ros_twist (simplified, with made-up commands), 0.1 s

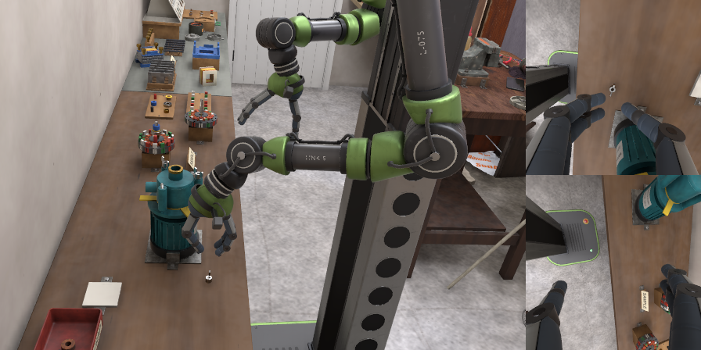R 151 -162 1040, 28 11 -95, 96 -4 28, 126, tips 0 -75 146, 12 74 147, -12 74 147. L 315 147 901, -1 0 -100, 100 2 -1, 22, tips 0 20 145, 12 -19 146, -12 -19 146. Base. Camera 388 1026 1607, -17 -85 -51, -99 14 9

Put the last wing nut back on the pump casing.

right_twist: {linear: {x: 0.000, y: 0.000, z: 0.000}, angular: {x: 0.00, y: 0.00, z: 0.00}}
right_gripper: {position: 0.126}
right_thumb: {thumb_x: 0.000, thumb_y: 0.000, thumb_z: 0.000}
right_index: {index_x: 0.000, index_y: 0.000, index_z: 0.000}
right_middle: {middle_x: 0.000, middle_y: 0.000, middle_z: 0.000}
left_twist: {linear: {x: -0.006, y: 0.003, z: -0.105}, angular: {x: -0.09, y: 0.02, z: -0.05}}
left_gripper: {position: 0.022}
left_thumb: {thumb_x: 0.000, thumb_y: 0.000, thumb_z: 0.000}
left_index: {index_x: 0.000, index_y: 0.000, index_z: 0.000}
left_middle: {middle_x: 0.000, middle_y: 0.000, middle_z: 0.000}
cmd_vel: {linear: {x: 0.000, y: 0.000}, angular: {z: 0.00}}
